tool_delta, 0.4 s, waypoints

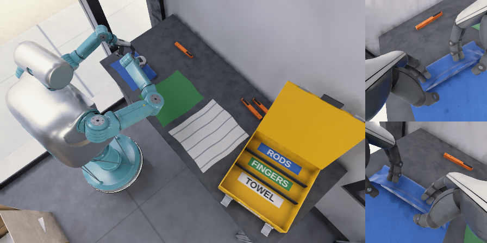R -332 1280 907, -34 93 12, 73 18 66, 36, tips 15 21 124, 21 72 126, 4 73 125. L -396 1279 982, 5 93 -36, -79 -18 -59, 36, tips 15 -21 125, 21 -72 125, 4 -73 125. Base. Camera 1339, -4 92 39, 100 4 0

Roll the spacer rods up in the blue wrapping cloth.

R500513505499501500499t500500500i500500500m500501500 L499487505501500500501t500500500i500500500m500499500 B500500500
